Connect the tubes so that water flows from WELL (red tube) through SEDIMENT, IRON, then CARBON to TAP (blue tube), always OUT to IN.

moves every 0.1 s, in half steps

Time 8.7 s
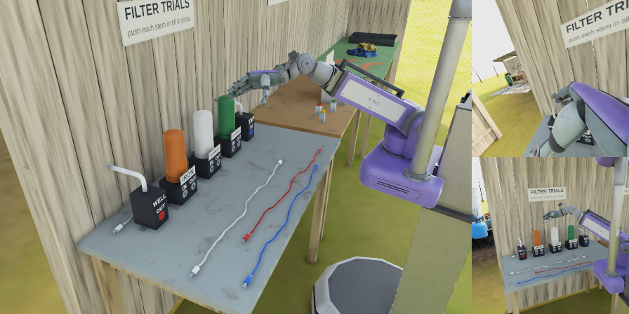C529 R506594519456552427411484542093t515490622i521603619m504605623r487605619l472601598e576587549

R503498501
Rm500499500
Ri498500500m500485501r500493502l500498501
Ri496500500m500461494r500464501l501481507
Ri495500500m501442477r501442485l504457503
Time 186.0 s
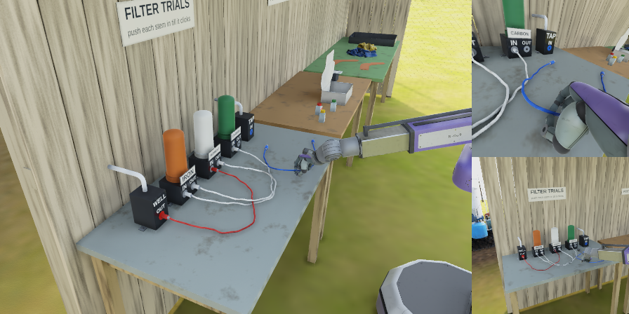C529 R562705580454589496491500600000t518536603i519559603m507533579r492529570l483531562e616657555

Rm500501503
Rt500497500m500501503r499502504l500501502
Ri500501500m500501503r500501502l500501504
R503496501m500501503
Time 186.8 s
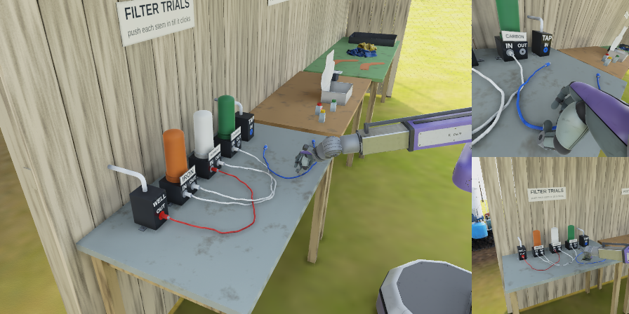C529 R564701583454589498496500600010t518527604i518569605m507536586r491531579l482532570e616654556

R525474546501546502500t499496500i499504500
R531478554501554502500t499495500i499505500
R535480563502558504500
R538482568502558504500
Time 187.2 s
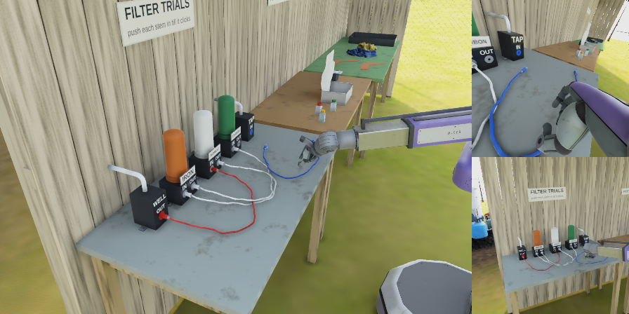C529 R568697592454588511524500597016t517523604i517573605m507536586r491531579l482532570e612650558

R534484566502556504500
R532486560501552502500
R526488549503546501500
R523490542503542501500
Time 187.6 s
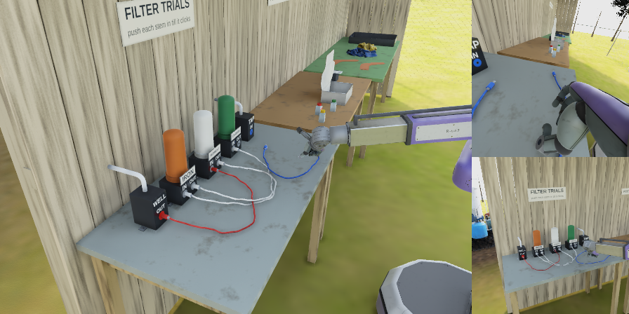C529 R575694605460587529559500581018t517522604i517574605m507536586r491531579l482532570e606649564

R519494533503536501500
R516494528500532500500
R513496522500524500500
R511494522500520500500
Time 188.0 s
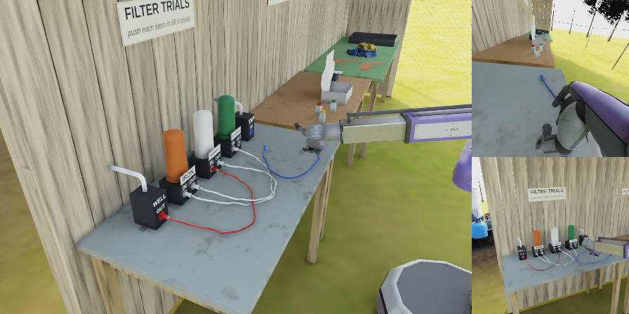C529 R578693611467587537575500567018t517522604i517574605m507536586r491531579l482532570e601648569

R509496513
hold
R503498501
hold
hold
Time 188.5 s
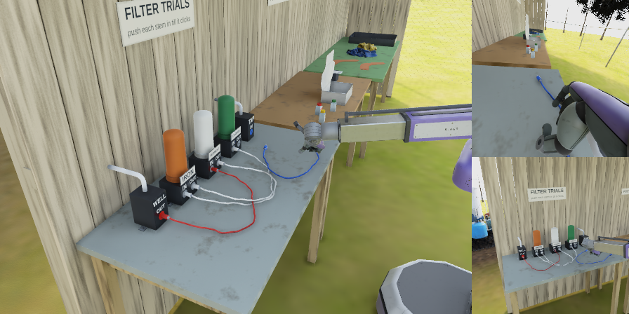C529 R579693613469587539578499563018t517522604i517574605m507536586r491531579l482532570e600648570

R503498501 B503501500
B512505500
B525510500
B538515500
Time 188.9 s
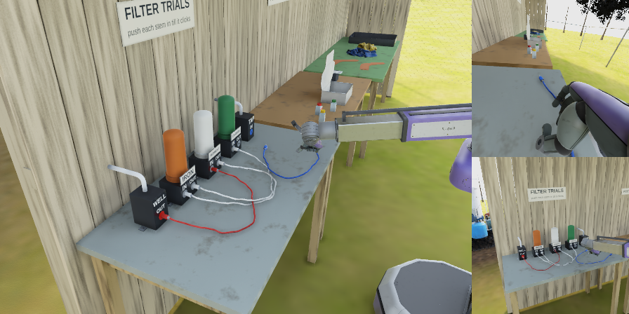C529 R574692614469586539578500563018t517522604i517574605m507536586r491531579l482532570e595648572

B548519500
B554522500
B557523500
B555522499
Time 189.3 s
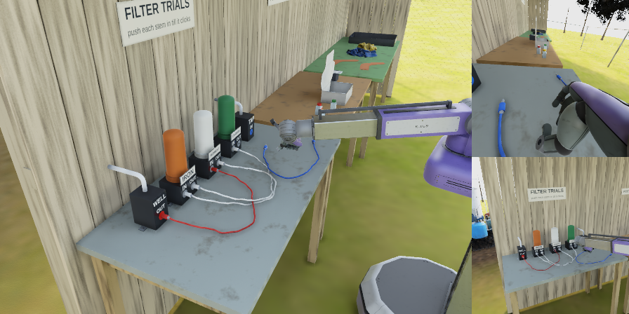C529 R551693621469587539578499563018t517522604i517574605m507536586r491531579l482532570e572648578

B549519499
B540516500
B529512500
B516507500
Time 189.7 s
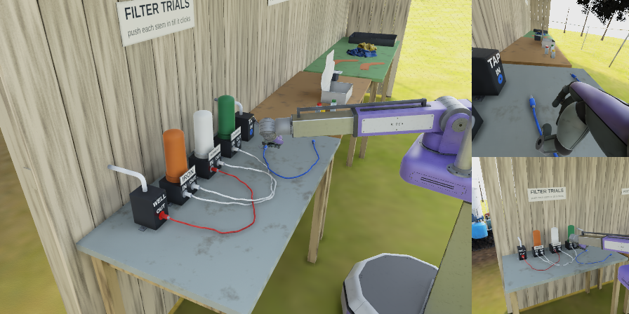C529 R534693626469587539578499563018t517522604i517574605m507536586r491531579l482532570e555648583

hold
hold
hold
hold
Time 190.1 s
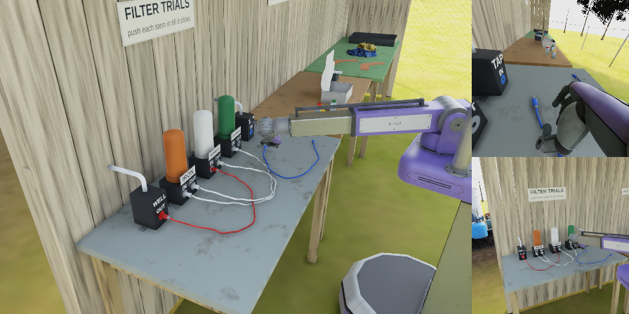C529 R532693626469587539578499563018t517522604i517574605m507536586r491531579l482532570e553648584

hold
hold
hold
R503498510501508502500
R503498521501516502500
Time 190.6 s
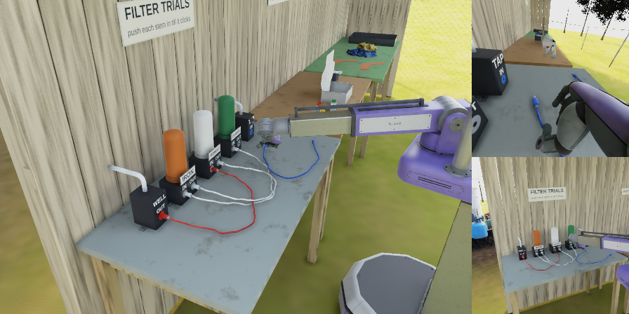C529 R532693627469586540579499562018t517522604i517574605m507536586r491531579l482532570e553648584

R502498532501524502500
R500498540501528502500
R498500550501534502500
R496504555501536502500
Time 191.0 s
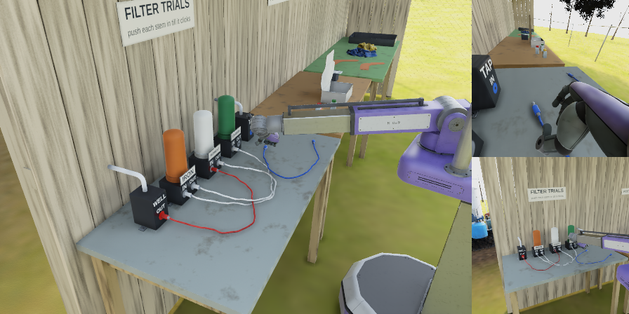C529 R532693634476586545588500547018t517522604i517574605m507536586r491531579l482532570e546649591

R496506551503534501500
R498510541503530501500
R499514530502524499500
R500518522500516500500
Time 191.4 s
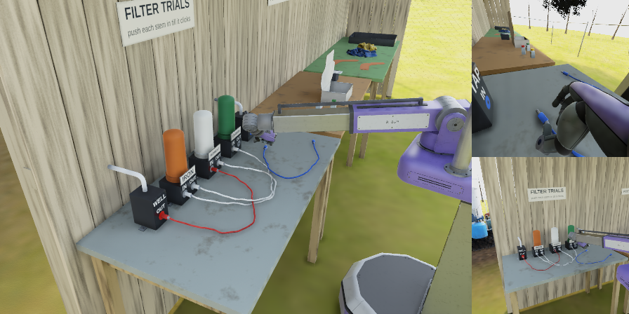C529 R531695642485585550596500528018t517522604i517574605m507536586r491531579l482532570e538651601

R502514513500508500500
hold
hold
hold
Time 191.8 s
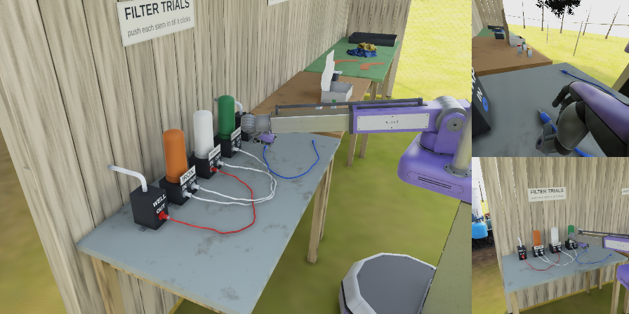C529 R531697644487585551597500525018t517522604i517574605m507536586r491531579l482532570e536653603

R512512510
R519530520500498500500
R520550522
R514556515t500501500i500498500
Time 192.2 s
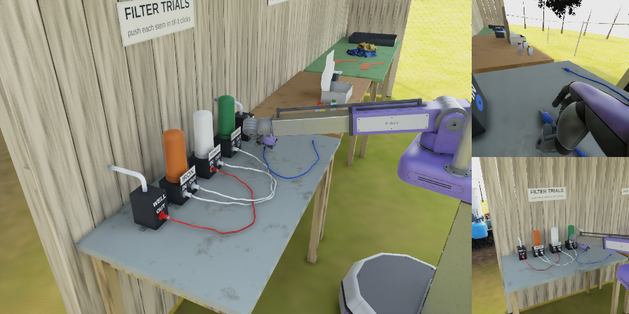C529 R534704647487585551597500526018t517522604i517574605m507536586r491531579l482532570e538658605

R508550507t500504499i501496499r500500498
R505534502t500501500i500499500r500500499
R504518500i500499500
hold
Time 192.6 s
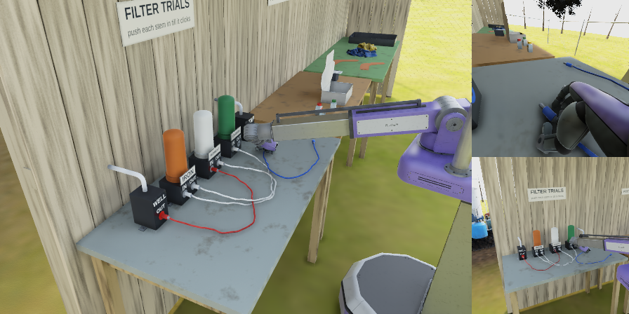C529 R535710648487585551597500526015t517523604i518571604m507536586r491531578l482532570e539664606

Ri499501501
Rt500503500i500498501
Rt500505500i500496501
hold
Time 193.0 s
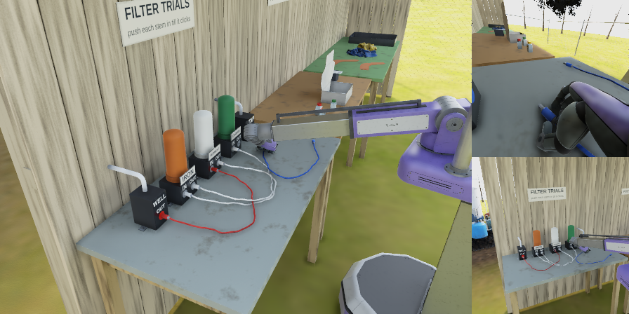C529 R535710647487585551597499526011t518526604i518569605m507536586r491531578l482532570e539664606

Rt500504500i500496501
Ri500496500
Rt500502500i500496500
Rt499502500i500496500
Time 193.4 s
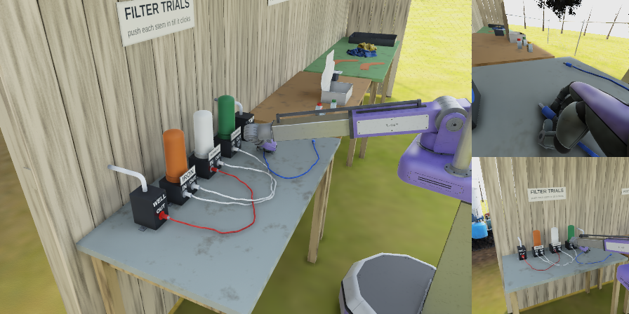C529 R535710647487585551597500526006t518529604i518565604m507536586r491531578l482532570e539664606

Rt499503500i500496500
Rt499503500i500496500
R501502502t499504500i500496500
Rt500505498i501495498
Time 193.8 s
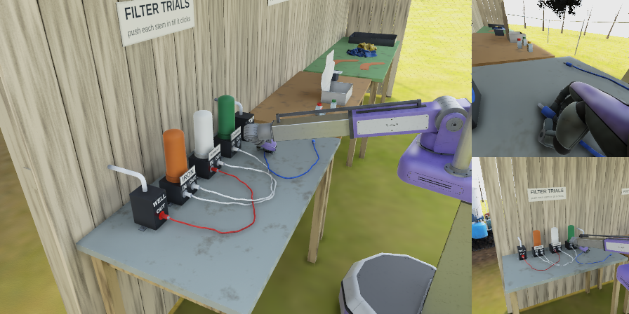C529 R535710647487585551597500526002t518531604i518561604m507536586r491531578l482532570e539664606

Rt501517492i503484490m500499497r500499496l500500498
Rt503527483i506476480m500498496l501499496
Rt504531479i507474475m500498496r500499496
Rm500498496r500499496l502499496
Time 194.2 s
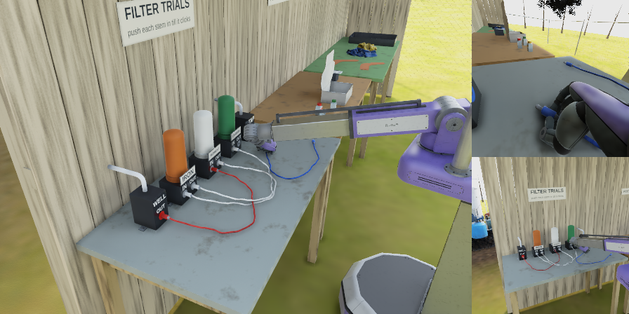C529 R534710647487585551597500526000t518534602i519558603m507534582r491531575l483531566e539664606

Ri506475476m500498496r500499496l501500496
Rm500499496r500499496l501500496
Rm500499496r500499496l501499496
Ri507473475m500499496r500499496l501500496
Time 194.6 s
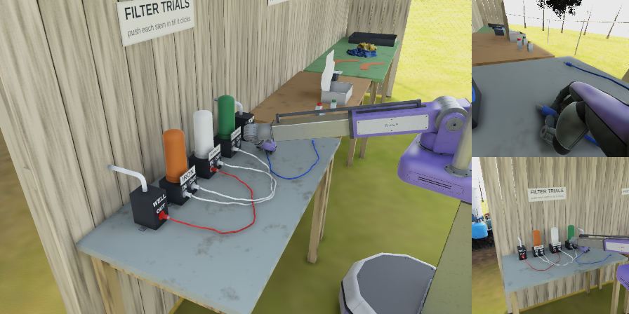C529 R534710647487585551597500526000t518536603i519560603m507532577r492529571l484531561e539664606

R503498501m500499496r500499496l500500497
R502482499m500499496r500499496l500500498
R498464501500498500500m500500497r500500496l500500498
R488438499500492500500t504526481i507473476m500500497r500500496
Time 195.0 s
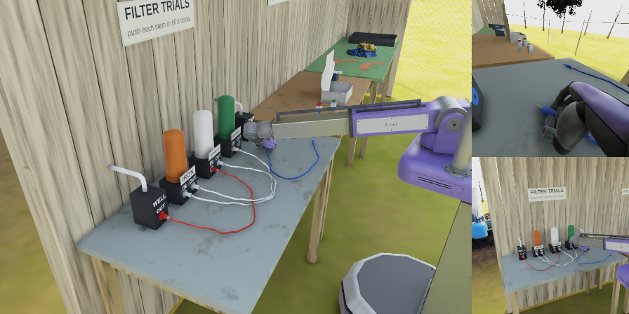C529 R534706648486585550596500526000t518537603i519560604m507532573r492529567l484531557e539662606

R477424498500484500500t503522484i506476480m500500497r500500496l500500498
R464426495498468501500t503518488i505479484m500499496r500500496l500500497
R461444493498454501500t503514491i504482488m500500496r500500496l500500498
R461462488500448500500t503517490i505480486m500501498l500501500
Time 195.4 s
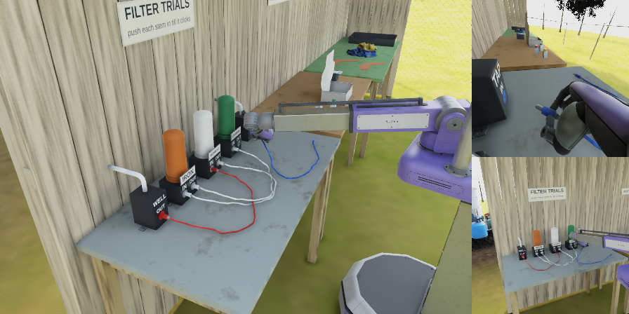C529 R527694646476586545588500547000t518536603i519561604m507531568r492528563l483531554e540651603

R463476485500446500500t503520487i505477482m500501500r500500499l500500502
R468488480500448500500t503522484i506475479
R474496479500450500500t504525482i507474476l501500502
R480504478500454500500t505527479i507472473
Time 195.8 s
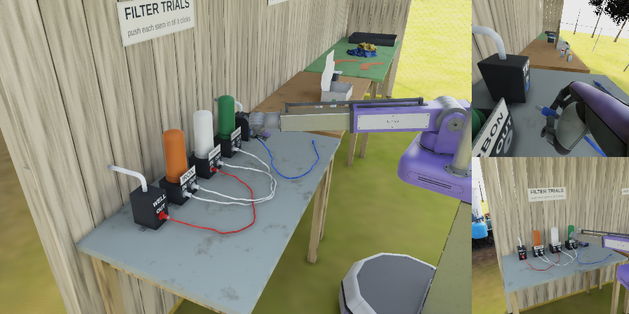C529 R520693642463586535568499573000t517536603i519560604m507532569r492528563l483531555e545648598

R486508480498456501500
R488510481499460503500r500501499
R492512484498462501500
R491516487500464500500
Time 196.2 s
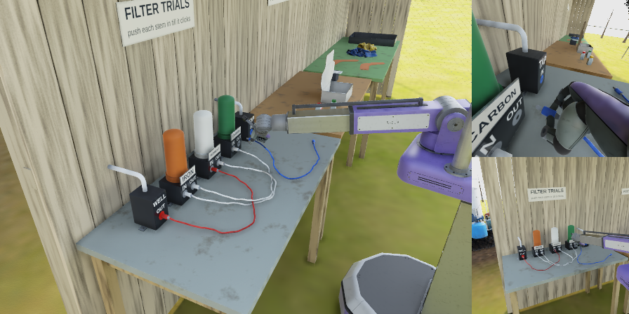C529 R517695638456586524547500588000t517537603i519560604m507532569r492529564l483531555e553650596

R489520492500468500500t505525482i507474476
R483524497500478500500l500500501
R479524503498488501500
R485516505t504521485i506476480
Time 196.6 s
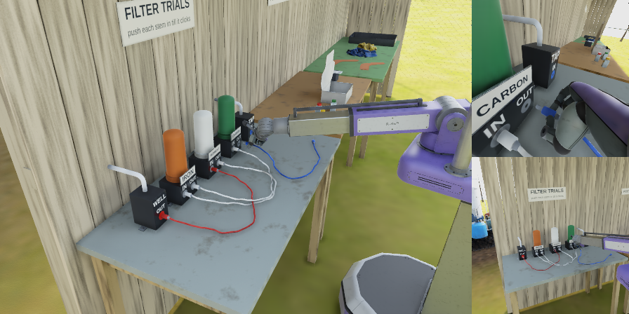C529 R513700638453587517535500594000t517536603i519560604m507532569r492529563l483531556e555654596

R495508503t503518489i505479484m500500499r500499497l500500499
Rt502513492i504483488
Rt502512493i504484489r499500499l501500500
R503496501m500500501
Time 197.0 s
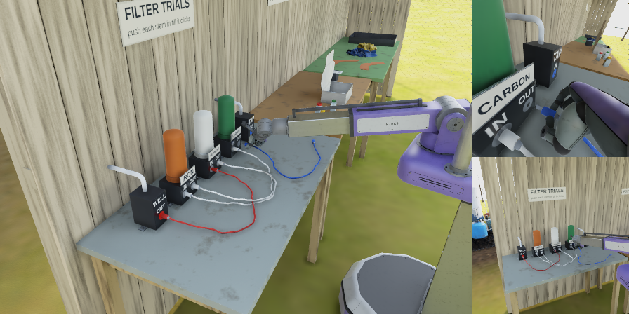C529 R512701638453586517535501594000t518536603i519560604m507532568r492528562l483531555e554655597

R497498504501496502500
R489500505502494504500
R483502506502494504500l501500502
R483500506502496504500
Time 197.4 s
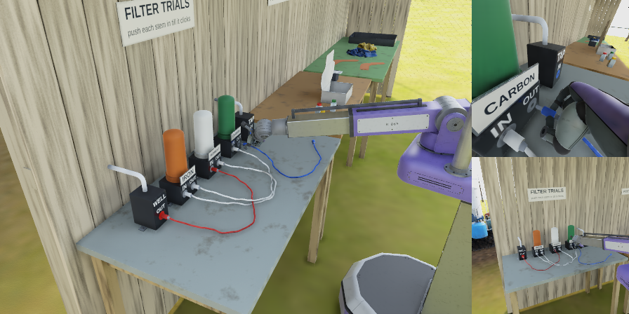C529 R510701639451586516532500595000t518536603i519560604m507532569r492529563l483531555e553656598

R486498507501496502500
R490498507
R492496506500500500500
R491498504500502500500
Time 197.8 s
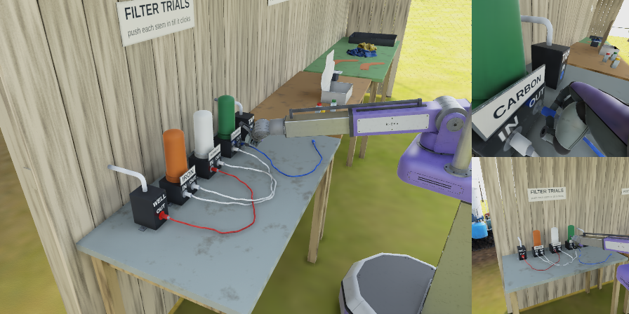C529 R507701640450585516531500595000t517536603i519560604m507532569r492529563l483531556e551656599

R493498504
R490498503500502500500t503514493i504482488
R488498504500504500500t503517490i505480485
R482500504500504500500t504520488i506478482
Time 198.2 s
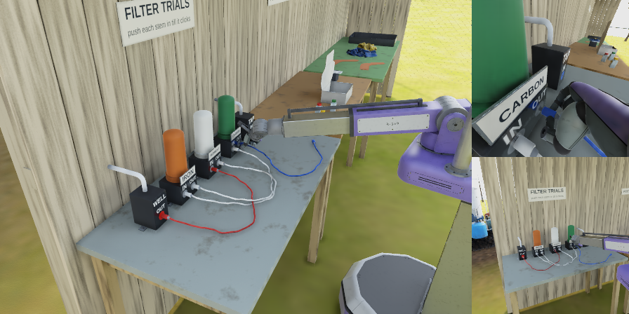C529 R506701640451585517533500594000t517536603i519560604m507532569r492529563l483531556e549656599

R480502505500504500500t504523485i506476479
R478500506500504500500t505526483i507474476
R474502506500504500500t506528479i507473474
R470502506500504500500i507473475
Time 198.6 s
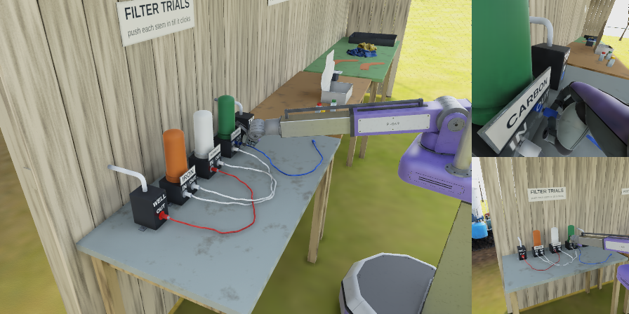C529 R504701641451585519537500593000t514537602i519560602m507532569r492529563l483531556e546657599

R470504506500502500500
hold
hold
hold
R490500503499494498500
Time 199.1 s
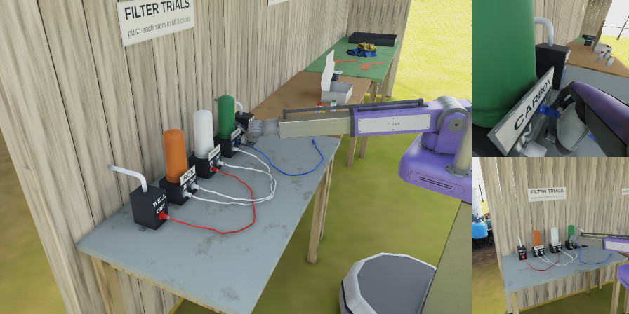C529 R503702641451585521538500592000t513538601i519562602m507532569r492529563l483531556e544657599

R500498500499490498500
R507496501499486498500
R511494499499488498500
R511494499
